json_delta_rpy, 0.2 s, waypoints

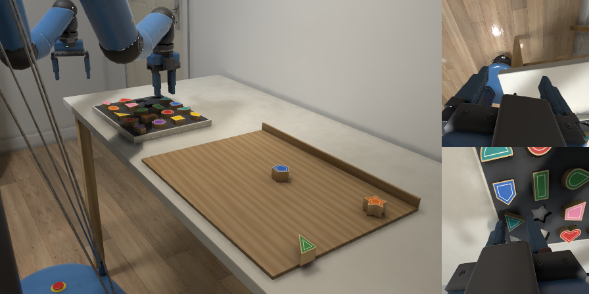R 500 99 63, 0 0 -100, -99 13 0, 41. L 355 447 68, 0 0 -100, 87 -50 0, 94. Base. Camera -286 -997 462, 63 66 -41, 73 -68 2

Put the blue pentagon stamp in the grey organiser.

{"right": {"position": {"x": -4.6, "y": -29.4, "z": 10.1}, "rotation": {"roll": -0.3, "pitch": 0.3, "yaw": -0.5}, "grip": 0.55}, "left": {"position": {"x": -0.1, "y": -0.3, "z": 0.2}}, "base": {"forward": 0.2, "left": 0.0, "turn_left": 0.0}}
